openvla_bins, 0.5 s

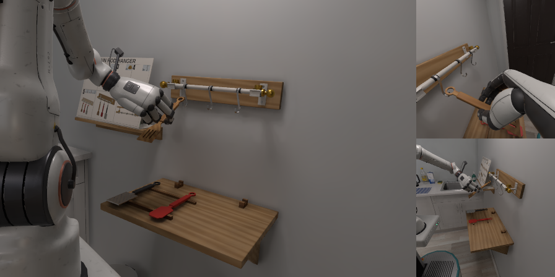R -154 -75 933, 33 55 77, 86 16 -48, 16, tips 21 47 176, 34 84 178, 9 84 177, -15 61 80, -31 59 72. Base. Camera 448, 7 -98 -20

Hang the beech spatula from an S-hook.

135 133 140 133 131 126 2 128 128 128 128 128 128 128 128 128 128 128 128 128 128 128 128 128 128
